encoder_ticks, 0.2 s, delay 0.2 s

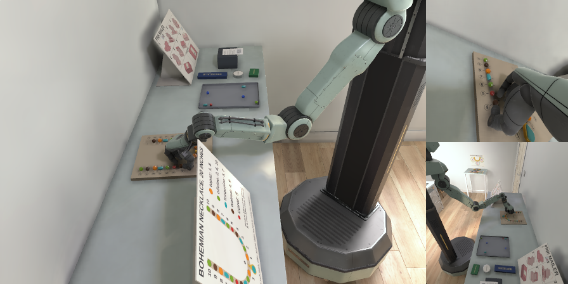R joints 21 34 79 -29 -89 49, 676 -327 14, 0 0 -100, 25 -97 0, 12, tips 22 34 129, 23 78 131, 8 53 88, -13 49 79. Torso joints 572. Base. Camera 1071 451 859, -44 -62 -65, -77 63 -8
2290,2431,2943,1716,1035,2604,12,22,34,129,23,78,131,8,53,88,-13,49,79,572,0,0,2048

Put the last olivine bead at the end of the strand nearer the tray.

2298,2426,3006,1712,981,2583,13,22,34,129,23,78,131,8,53,89,-13,49,80,572,0,0,2048
